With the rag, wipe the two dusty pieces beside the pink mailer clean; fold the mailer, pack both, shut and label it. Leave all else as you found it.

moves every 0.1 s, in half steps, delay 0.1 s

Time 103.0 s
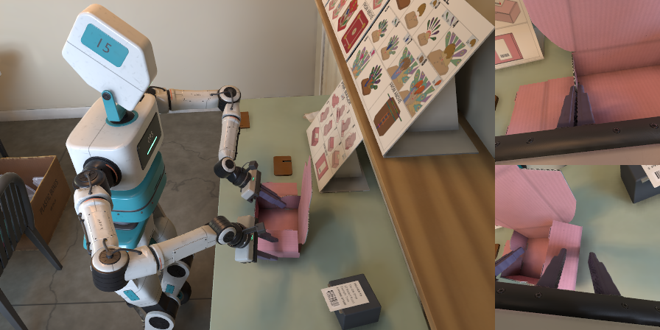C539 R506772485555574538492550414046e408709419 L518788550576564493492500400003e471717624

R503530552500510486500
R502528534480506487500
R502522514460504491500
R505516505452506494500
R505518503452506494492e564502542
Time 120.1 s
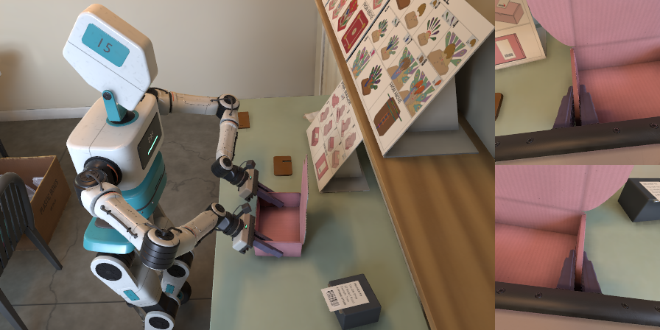C539 R511789495576564495492502400009e433712436 L516786551576564495492501400010e467728628

L502496498496502501496
hold
L500496498
hold
hold
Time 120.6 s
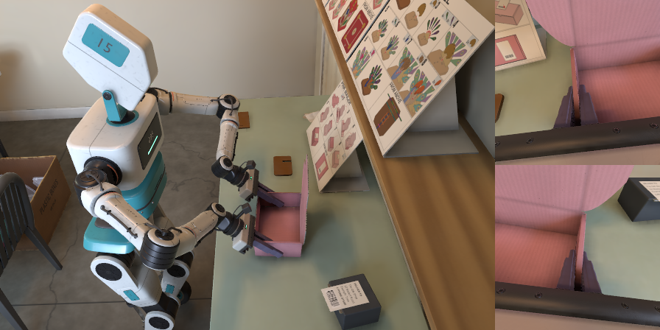C539 R511789495576564495492502400009e433712436 L516786551576564496492503400009e468728627

R497510494 L500506498
R497504494494500499519 L500518498
R497502496 L498526500e497508505
R498500500 L498528500498500500497
R490478502501500504500 L498526502
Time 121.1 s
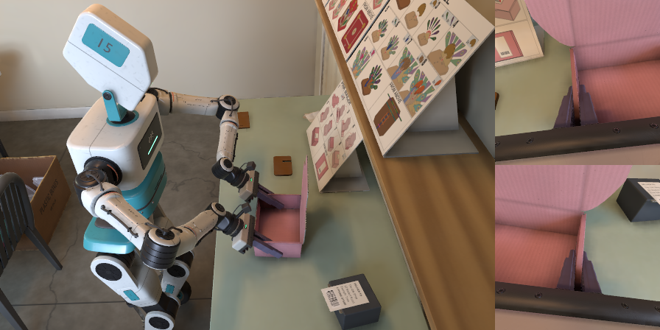C539 R511789494576564493491500400009e433712437 L516789550576564493491500400009e467729628

R482444503502504512500 L498526502500500500497
R476426504501506518500e495434495 L498526502500500500497
R475422508501506520492e496430499 L498526502502500500497
R491426530508502521500e504444511 L498526502502498500497
R513434563518498521500e517454528
